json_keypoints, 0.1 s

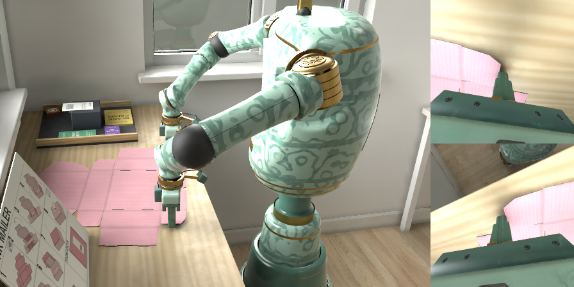R 389 -262 20, -1 -2 -100, -5 100 -2, 0. L 369 143 18, -1 2 -100, -5 100 2, 0. Base. Camera 298 1285 839, -3 -89 -45, -100 2 4
{"right": {"points": [390.5, -259.8, 139.8, 389.4, -272.1, 20.0, 388.5, -252.1, 19.6]}, "left": {"points": [370.3, 140.9, 138.5, 368.8, 153.0, 18.7, 369.7, 133.1, 18.3]}, "base": [0.0, 0.0, 0.000]}

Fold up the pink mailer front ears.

{"right": {"points": [390.0, -252.4, 156.4, 388.9, -262.5, 36.4, 387.9, -242.3, 36.4]}, "left": {"points": [370.3, 134.6, 156.1, 368.6, 144.7, 36.1, 369.5, 124.7, 36.1]}, "base": [-0.1, 0.1, 0.000]}
